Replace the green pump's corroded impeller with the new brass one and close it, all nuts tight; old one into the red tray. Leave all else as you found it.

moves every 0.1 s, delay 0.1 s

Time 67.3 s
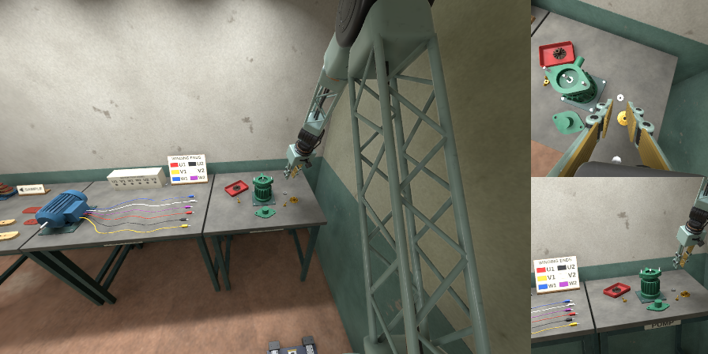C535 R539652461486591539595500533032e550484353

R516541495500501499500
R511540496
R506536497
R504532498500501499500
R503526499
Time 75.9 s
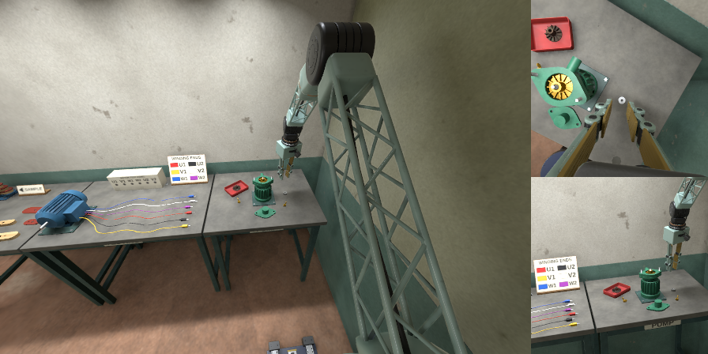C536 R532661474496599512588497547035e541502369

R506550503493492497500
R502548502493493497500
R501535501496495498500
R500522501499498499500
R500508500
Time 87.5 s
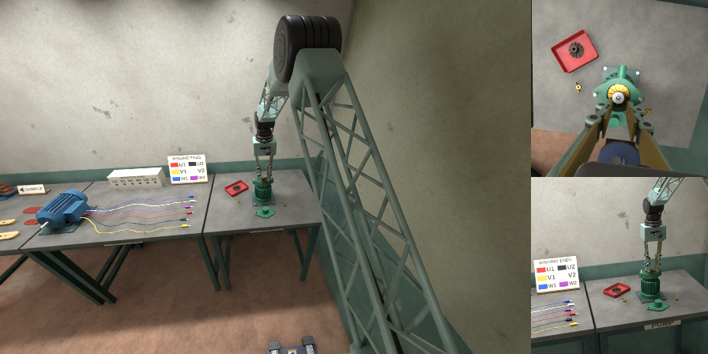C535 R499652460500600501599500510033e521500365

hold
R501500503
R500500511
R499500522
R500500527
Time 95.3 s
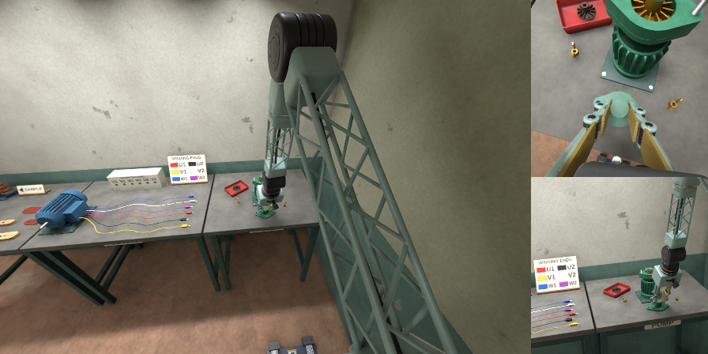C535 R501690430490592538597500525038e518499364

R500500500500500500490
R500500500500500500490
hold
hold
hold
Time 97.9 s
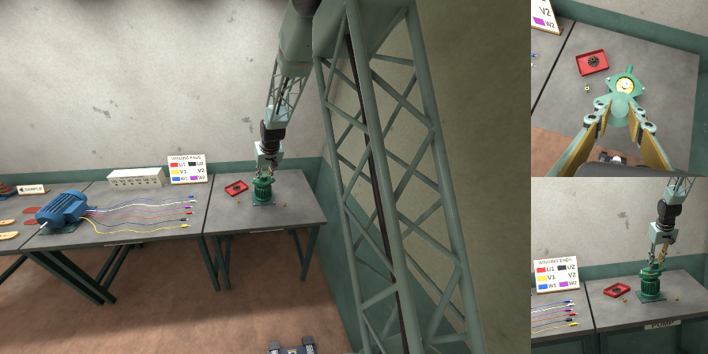C536 R499641446490592538597500524037e526475340

R497501535502501500500
R499504520
R499508508502500500500
R500505501
hold
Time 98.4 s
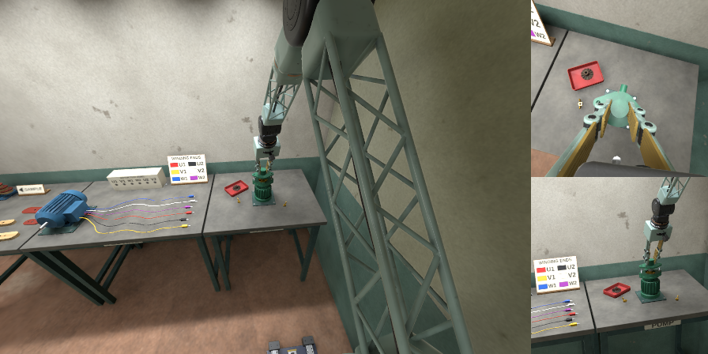C536 R497643464491592537597500523037e525483349

hold
hold
R500503500
R500507500
R500509500
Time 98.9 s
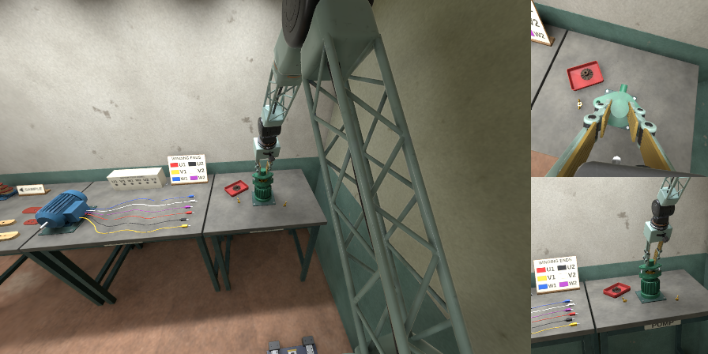C535 R497644464491592538597500523037e524484350

R500508499
R500508499
R500509500
R500508500
R500506500
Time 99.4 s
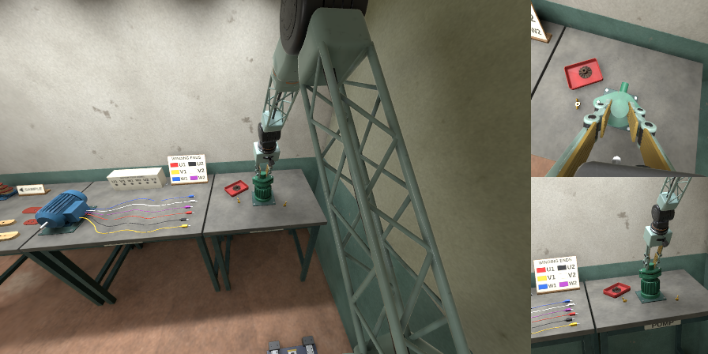C535 R497650464491592538597499523037e524487353

R501503499
R501501499
hold
hold
R500501500499500500513
hold
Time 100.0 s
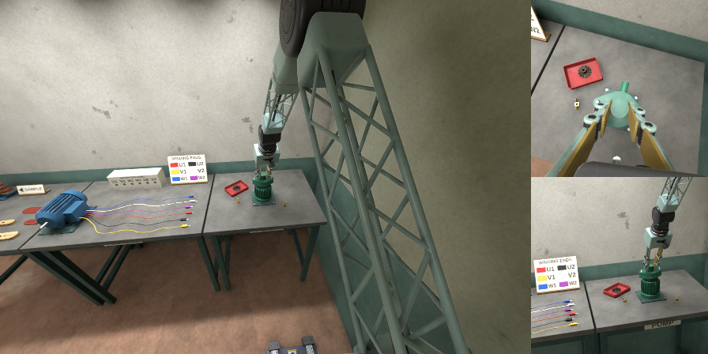C535 R497652464491592538597500523037e523487354

hold
hold
hold
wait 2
R500492500
R500484500
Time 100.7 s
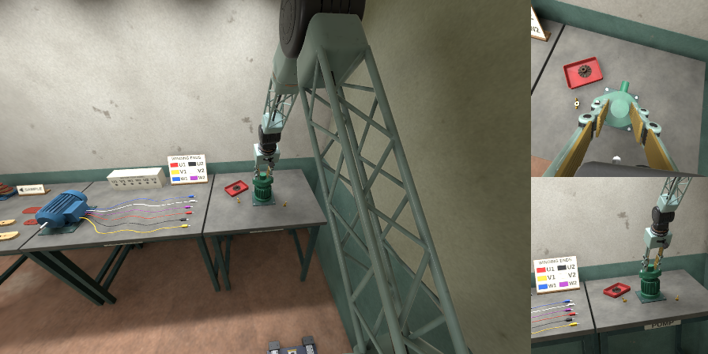C535 R497652464491592537597500523050e524488354

R498476499
R493473498499499499497
R480476495496498498500
R467485492494497497495
R459497491493496497500
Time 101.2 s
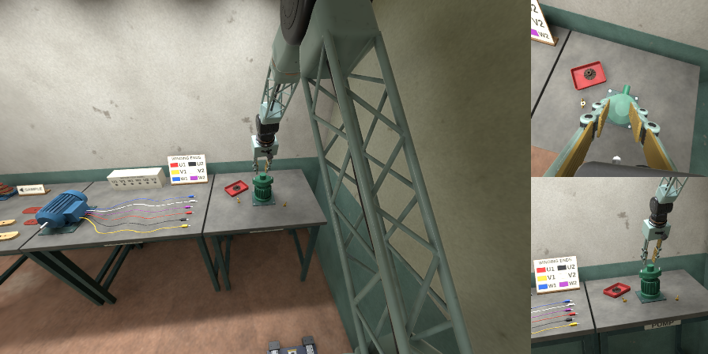C535 R495641463491593537597500524047e522483348

R458503490493495497500
R461510491494495497500
R464516492494496498496
R468522492494496498500
R472529493494496498497
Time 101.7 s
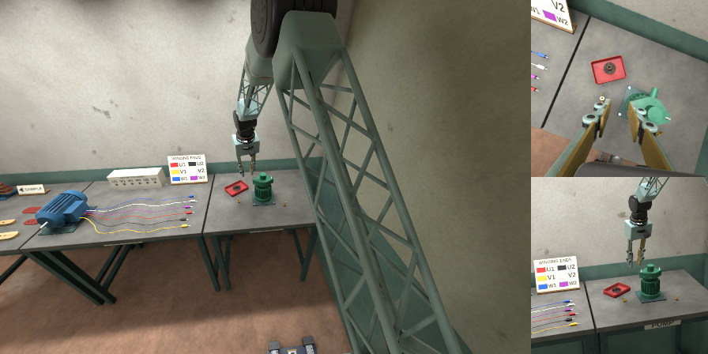C535 R474642459495597524595497532041e510489351

R477534495494496499500
R481538497494495499500
R485544498493495499497
R488549498492495499495
R492549500492495499500
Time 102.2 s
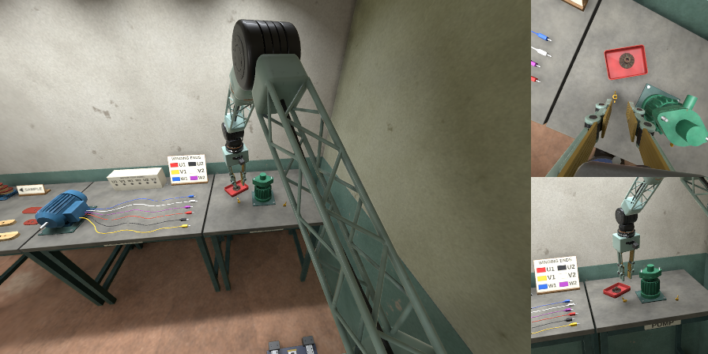C535 R460662456498599510591497540035e499505361

R495545500494495499500
R498534500497497499500
R499521500499498500500
R500508500500499501500
hold
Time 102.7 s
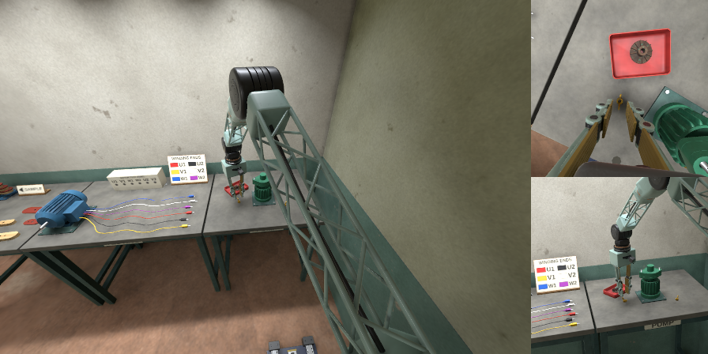C535 R458682455501600500588500547032e494523372

R500500500
hold
R500501500
R500505500
R500511500500501500500
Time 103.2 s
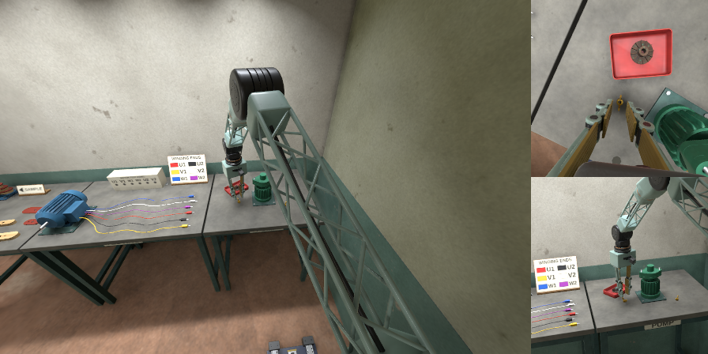C535 R458683456500600500588500547032e494523372

R500520501
R500524501
R500519500
R500511500
R500504500
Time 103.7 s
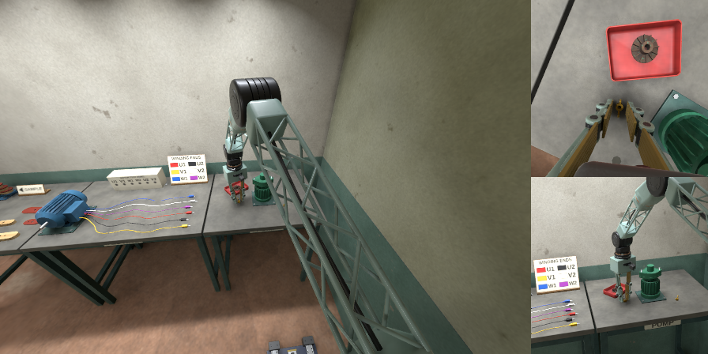C536 R458693456500600499589500546032e493529375

hold
hold
R500500500500500500467
hold
hold
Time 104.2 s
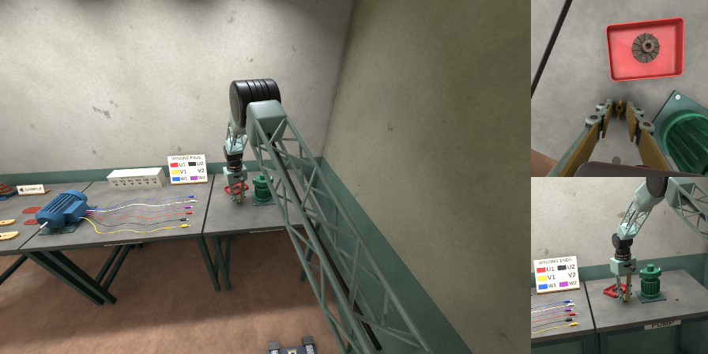C535 R458694456500600500589500546032e492530376

hold
hold
hold
hold
hold
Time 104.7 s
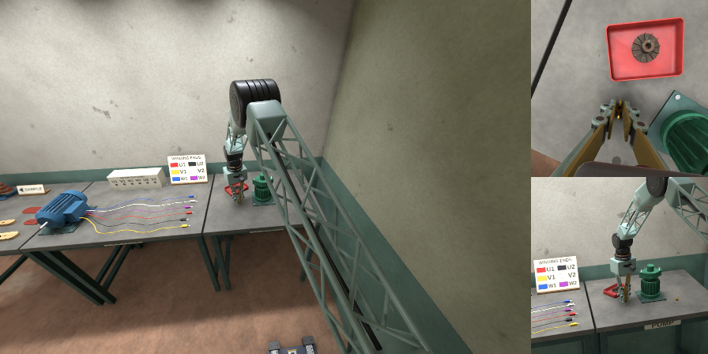C535 R458694456500600500589500546016e492530376

hold
hold
R500493500
R500483500
R501468500500499500500
